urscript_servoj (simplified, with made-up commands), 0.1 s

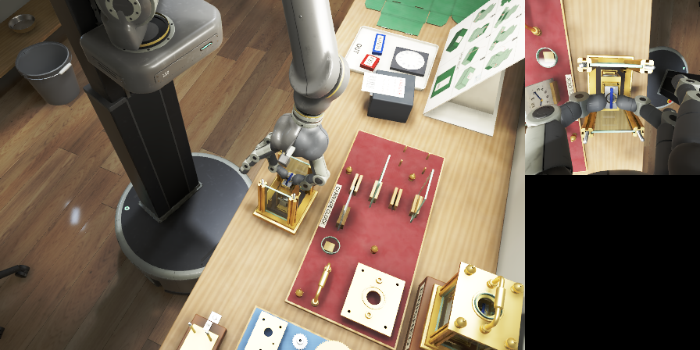R joints -40 35 -37 121 7 39 150, 501 4 120, -2 -20 -98, -98 -20 7, 12, tips 0 -21 158, 30 97 175, 0 15 161, -30 100 174. Torso joints 872. Base. Camera 799 -410 885, -38 41 -83, 75 66 -1
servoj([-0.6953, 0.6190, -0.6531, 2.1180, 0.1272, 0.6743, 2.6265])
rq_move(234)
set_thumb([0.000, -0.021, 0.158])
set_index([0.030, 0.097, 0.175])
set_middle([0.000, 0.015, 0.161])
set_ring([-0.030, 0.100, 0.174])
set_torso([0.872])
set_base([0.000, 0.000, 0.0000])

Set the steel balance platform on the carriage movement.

servoj([-0.7153, 0.6146, -0.6603, 2.1221, 0.0947, 0.6691, 2.6788])
rq_move(255)
set_thumb([0.000, -0.016, 0.155])
set_index([0.030, 0.095, 0.176])
set_middle([0.000, 0.007, 0.157])
set_ring([-0.030, 0.095, 0.176])
set_base([0.000, 0.000, -0.0003])
